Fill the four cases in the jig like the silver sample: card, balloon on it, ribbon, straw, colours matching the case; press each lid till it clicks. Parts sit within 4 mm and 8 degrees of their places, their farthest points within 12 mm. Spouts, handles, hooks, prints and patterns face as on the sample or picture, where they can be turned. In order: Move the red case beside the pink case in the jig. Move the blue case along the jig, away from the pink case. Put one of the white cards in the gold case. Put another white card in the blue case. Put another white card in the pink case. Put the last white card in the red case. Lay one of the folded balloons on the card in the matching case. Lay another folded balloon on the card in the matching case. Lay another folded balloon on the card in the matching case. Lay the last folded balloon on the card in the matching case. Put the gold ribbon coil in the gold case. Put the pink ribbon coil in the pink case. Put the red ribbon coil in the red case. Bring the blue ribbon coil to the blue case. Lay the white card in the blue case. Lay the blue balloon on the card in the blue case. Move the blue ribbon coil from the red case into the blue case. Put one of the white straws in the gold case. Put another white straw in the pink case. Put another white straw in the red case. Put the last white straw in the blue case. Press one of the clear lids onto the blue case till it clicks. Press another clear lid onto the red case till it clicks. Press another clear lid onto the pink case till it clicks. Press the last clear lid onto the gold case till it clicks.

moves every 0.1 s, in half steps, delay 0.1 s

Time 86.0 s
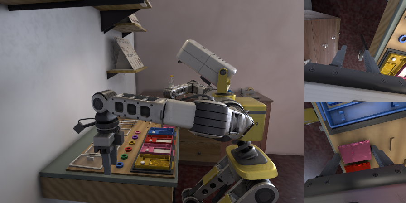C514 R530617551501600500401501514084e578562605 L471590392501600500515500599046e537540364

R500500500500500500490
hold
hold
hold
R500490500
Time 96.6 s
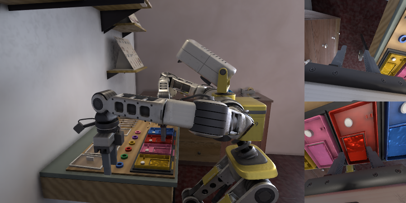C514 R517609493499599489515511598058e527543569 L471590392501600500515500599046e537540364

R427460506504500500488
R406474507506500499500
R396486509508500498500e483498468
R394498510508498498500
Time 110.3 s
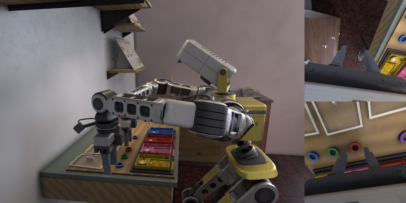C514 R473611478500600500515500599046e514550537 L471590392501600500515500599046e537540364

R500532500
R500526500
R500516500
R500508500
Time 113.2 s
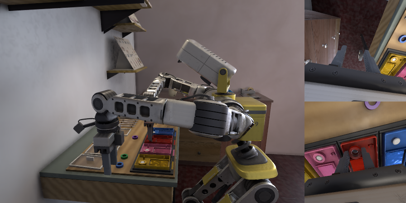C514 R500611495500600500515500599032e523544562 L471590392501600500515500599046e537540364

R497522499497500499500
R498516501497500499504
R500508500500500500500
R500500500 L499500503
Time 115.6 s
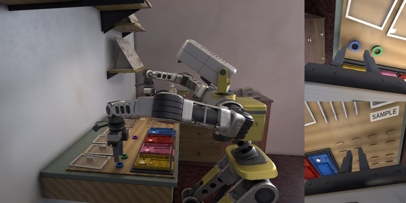C514 R498589575500600500515500599017e564549600 L467610443501600500515500599046e515541391

hold
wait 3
R499500498
hold
hold
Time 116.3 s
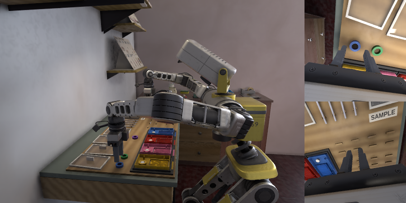C514 R498589575500600500515500599017e564549600 L467610443501600500515500599046e515540391

hold
L500514500501500502500
L502526499
L502534499
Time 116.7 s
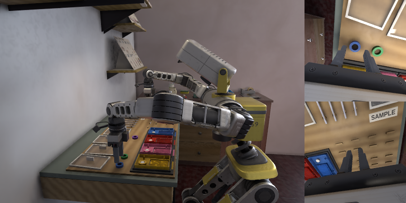C514 R498589575500600500515500599017e564549600 L468613443500600500515500599046e514542390

L500532500
L500524500
L500514500
L500508500
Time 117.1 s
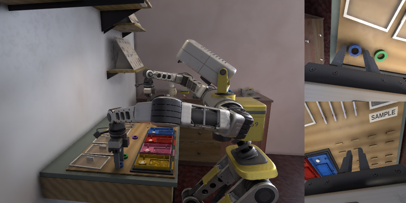C514 R498589575500600500515500599017e564549600 L468618443500600500515500599046e514544390

hold
hold
L500500500500500500486
hold
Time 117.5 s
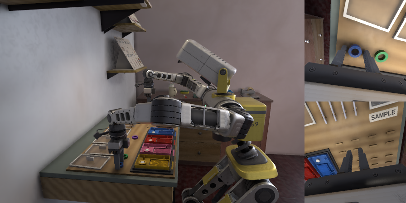C514 R498589575500600500515500599017e564549600 L468618443500600500515500599040e514544390

hold
hold
L500496500
L500480500e504484503
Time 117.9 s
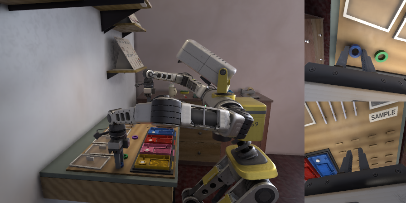C514 R498589575500600500515500599017e564549600 L468618443500600500515500599032e514544390

L503462505
L515448531
L528446560
L538456581
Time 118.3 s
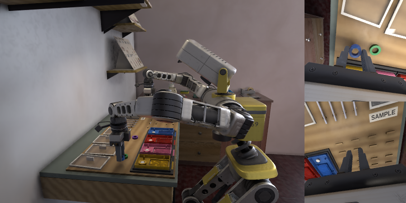C514 R498589575500600500515500599017e564549600 L470608449500600500515500599032e514538393

L544470592
L545480596
L546484598
L544490598
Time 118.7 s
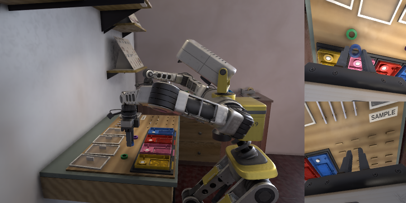C514 R498589575500600500515500599017e564549600 L480603469500600500515500599032e512534406

L544494598e497486577
L546498598
L547498599
L547502599500502500500
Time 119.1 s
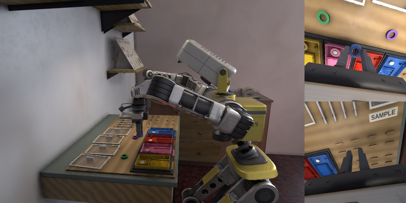C514 R498589575500600500515500599017e564549600 L490602490500600500515500599032e512532423

L544506598
L544508598
L545512596
L542518589
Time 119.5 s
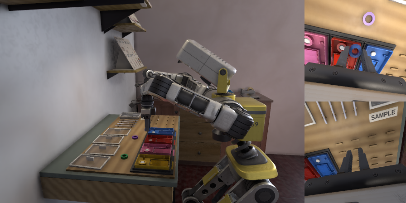C514 R498589575500600500515500599017e564549600 L499604511500600500515500599032e514535442

L536524576
L520528548
L510528522
L501518506
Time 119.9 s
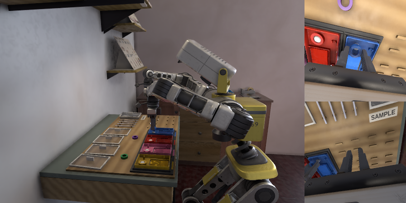C514 R498589575500600500515500599017e564549600 L505610522500600500515500599032e517539453

hold
L499500498
hold
hold
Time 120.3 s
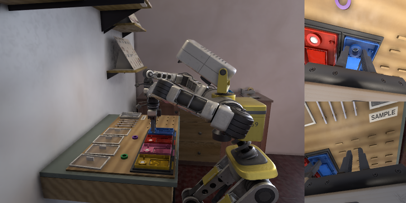C514 R498589575500600500515500599017e564549600 L505610522500600500515500599032e517540453

L500502500
L500510500
L501520497
L502524499
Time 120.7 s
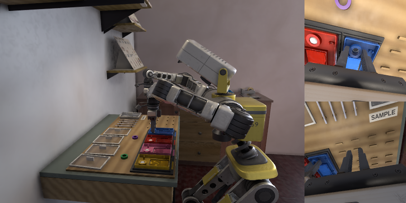C514 R498589575500600500515500599017e564549600 L505613522500600500516500599032e516541453

L500518500500500500504
L499512498
R496500497 L499500498
R483504492 L498480496
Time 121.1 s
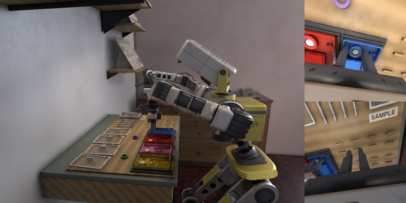C514 R498589575500600500515500599017e563549600 L505615522500600500516500599036e516542453

R466510485 L497460488500498500486
R442518475 L488454455
R422524466 L475460410498500501500
R408530460 L465470384
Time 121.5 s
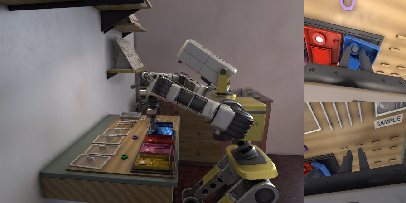C514 R487593570501600500515500599017e553547595 L503604515500600503516497599023e514535444

R404534461 L461486375e487470398
R405536463 L467484387e496474402
R410536463 L472478389
R418540466 L470480390
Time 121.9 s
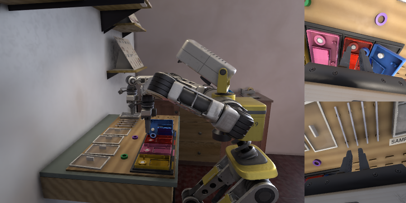C514 R467600562501600500515500599017e535548582 L496601490500600501515499599022e513530421

R431542471 L469482388
R459540484 L470482390
R481534493 L470484390
L470486390
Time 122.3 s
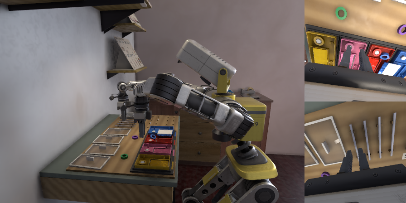C514 R457608558501600500515500599017e527553573 L489597467500600501515499599022e516529400

R498506501 L470486390
R500500500 L470486390e535506424
L470486390498498501500
L470488390
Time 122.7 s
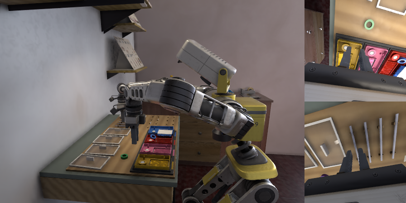C514 R457609558500600500515500599017e527553573 L483594443500600501515499599022e523531383

L469488388
L469488388
L470488390
L472490398e529512464
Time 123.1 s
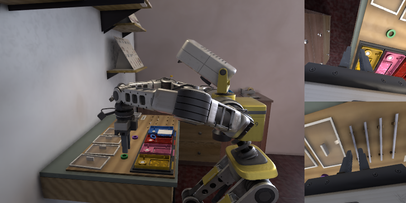C514 R457609558500600500515500599017e527553573 L477591420500600501515499599022e530536371

L474492408e525508473
L480494430
L489496452
L493498477
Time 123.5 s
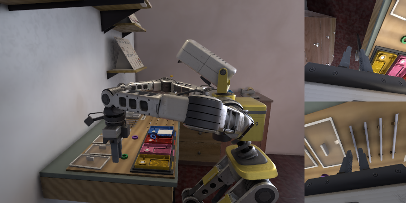C514 R457609558500600500515500599017e527553573 L473590404500600501515499599022e534538366

hold
hold
hold
L509502520500516500500
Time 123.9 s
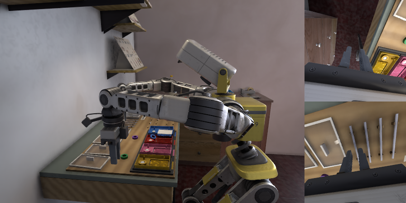C514 R457609558500600500515500599017e527553573 L472590403500600500514500599022e534538366

L518502542500532500540
L529502570500540500540
L538504590500540500540
L543504601500540500526e479482530
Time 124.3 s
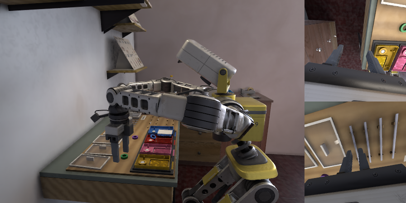C514 R457609558500600500515500599017e527553573 L478591417499600500540500592077e532537369

L546506602500538500500e475478536
L545506605500538500500e471480542
L545506605502540499500e468484549
L545506605502540499500e467484556
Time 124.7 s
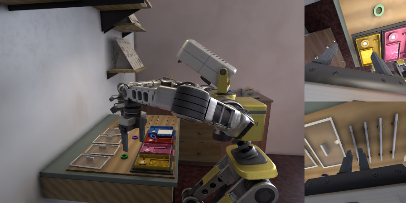C514 R457609558500600500515500599017e527553573 L488592439499600500564500576088e526533378

L544506603500538500500
L544506603500538500500
L545506605502540499500
L545508605502540499500
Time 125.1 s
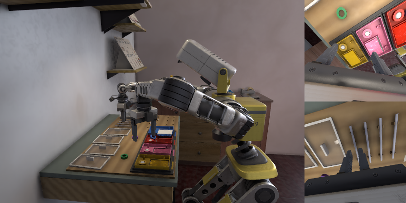C514 R457609558500600500515500599017e527553573 L497593461500600500584500555088e519530392

L544508603500540500500
L544508603500538500500e479492592
L544510603500538500500e485494594
L544510603502540499500
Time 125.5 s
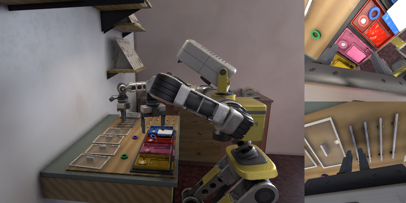C514 R457609558500600500515500599017e527553573 L507595483500600500596501529088e514529412

L544512603502540499500
L544512603500538500500
L543514601501538502500
L541518596503540501500
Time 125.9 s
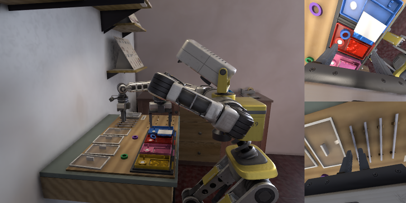C514 R457609558500600500515500599017e527553573 L516598505500600500600500500088e513532434

L535522583502536499500
L524526555500522500500
L510528526
L502520508
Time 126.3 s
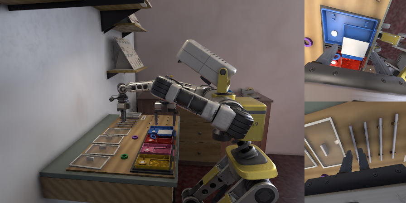C514 R457609558500600500515500599017e527553573 L522603517500600500598500482088e515536447

L501508502502500499500
hold
hold
L500510500
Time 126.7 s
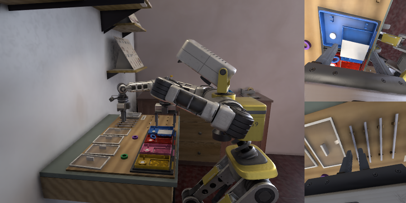C514 R457609558500600500515500599017e527553573 L522604518500600500598500482088e515537447

L501522502
R500494500 L501528502
R500488500498498501500 L501526502
R500480500492492511500 L500520500
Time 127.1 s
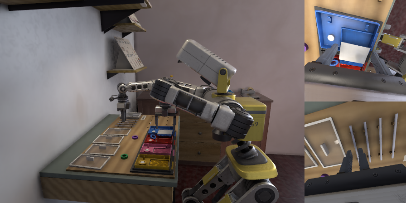C514 R457608558500600500515500599017e527552574 L522609518500600500598500482088e514539447

R503474501485484520500 L500514500502500499491
R515470499482478524500
R525472492481478525540
R535474490481478525540 L500498500
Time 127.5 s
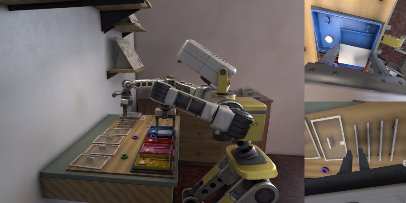C514 R460602557485598487500513599026e537552585 L522611518500600501598500482080e514540447

R540476490481478525540 L500494500502500499500
R541478489481478525534e570508551 L500488500514500498500
R541482489481478525500 L499484498529500495500e482494444
R540484490482480524500 L497482499535500494500
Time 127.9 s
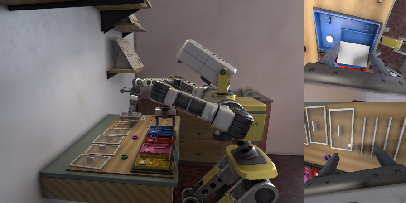C514 R468597555471591470480525595090e552554596 L522609518502599511598500482079e512540441

R524490495489488514500 L497488499522500496500
L500496500
hold
R500500500500500500500 L500500500
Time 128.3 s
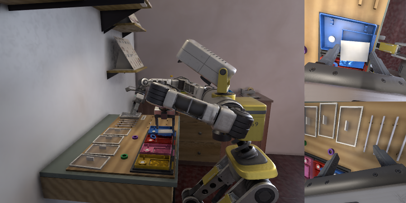C514 R471596554467587464473528592090e557556599 L522607518504598521598500482079e510540436

hold
L500500500500500500509
L499500503492496502500
L500500504481492502500
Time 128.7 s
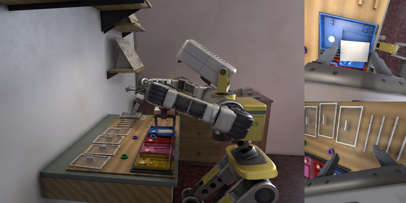C514 R471596554467587464473528592090e557556599 L521607518503598519599500483088e511539437

L501500506475490503500
L502500508473488504500
L502498508474488506500
L502498508475488503500
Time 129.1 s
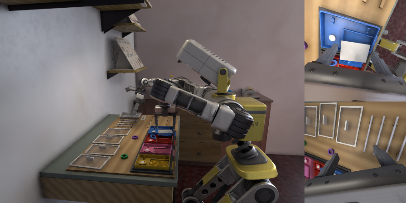C514 R471596554467587464473528592090e557556599 L522607519500600501600500491088e515538449

L500500504481492502500
L501500502492496502500
hold
hold
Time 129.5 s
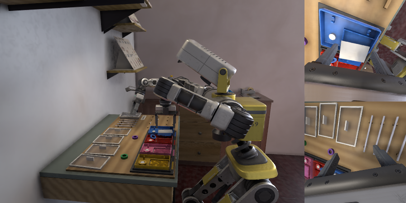C514 R471596554467587464473528592090e557556599 L522607520499600492600501495088e518538454

L497512499
L497522499
L497522499
L500518500
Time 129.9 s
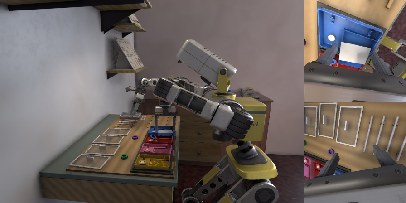C514 R471596554467587464473528592090e557556599 L521610520499600492600501495088e517539454

hold
hold
L500502500500500500490
hold
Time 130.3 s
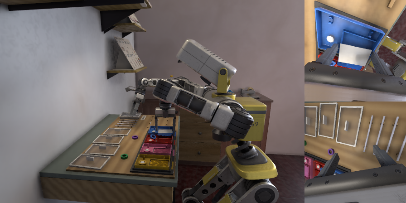C514 R471596554467587464473528592090e557556599 L522611520499600493600500495079e517540454

hold
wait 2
L500496500
L500488500
L500478500
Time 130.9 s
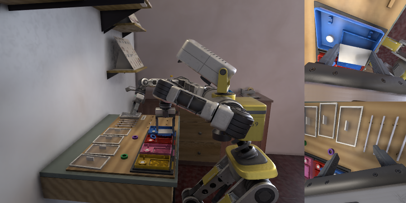C514 R471596554467587464473528592090e557556599 L522610520499600492600501495080e517539454

L498472501
L498472501
L500484500
hold
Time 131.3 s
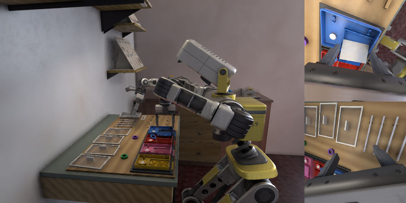C514 R471596554467587464473528592090e557556599 L521605520499600493600501495078e518537453

L500500500
hold
L499500498500500500462
L499498489504504498500
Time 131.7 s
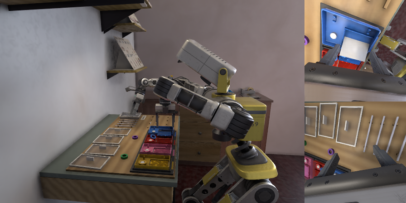C514 R471596554467587464473528592090e557556599 L521605520499600493600501495077e518537453

L500496476506508499500
L498498463506508499500
L496500455506508499500
L497504455506508499500
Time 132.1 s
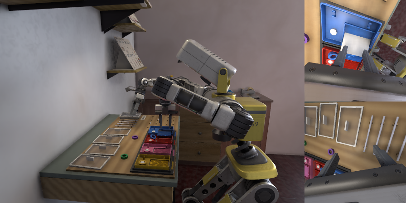C514 R471596554467587464473528592090e557556599 L521605514499600497600500491040e514536444

L495510462505508497500
L498518477
L498522487
L498520496
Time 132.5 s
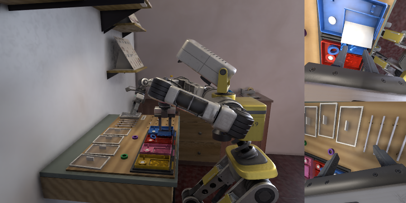C514 R471596554467587464473528592090e557556599 L521607507500600500599500486040e512537437

L500516500
L501510502
hold
hold
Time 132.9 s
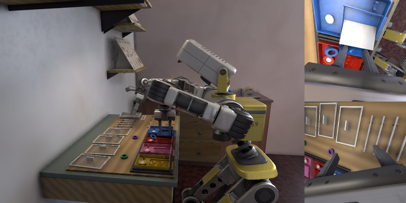C514 R471596554467587464473528592090e557556599 L520610507500600500599500486040e511538438

L500500504501500502500
L500502509
L499502512
L502500513
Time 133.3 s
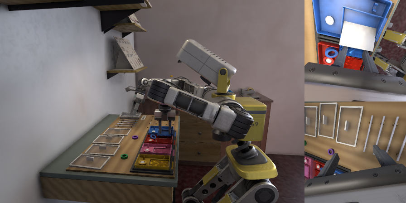C514 R471596554467587464473528592090e557556599 L520610508500600500599500486040e512538439

L502500513
L502500513
L500500509
L500500509
